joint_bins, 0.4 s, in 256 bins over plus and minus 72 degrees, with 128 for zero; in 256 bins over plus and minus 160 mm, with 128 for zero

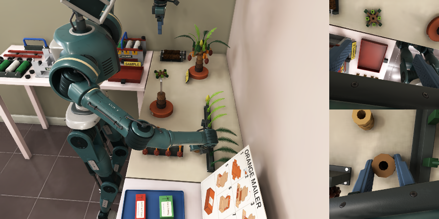R joints 69 32 -93 57 -65 67 -93, 529 -170 879, -15 49 -86, 96 29 0, 36. L joints 15 115 -1 118 118 -92 25, 315 400 1211, 0 0 -100, 0 -100 0, 110. Torso joints 496. Base. Camera 429 -978 1823, -5 75 -66, 100 7 0

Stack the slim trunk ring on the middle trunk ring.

134 138 127 150 125 127 142 69 128 128 128 128 128 128 128 255 128 128 128 128
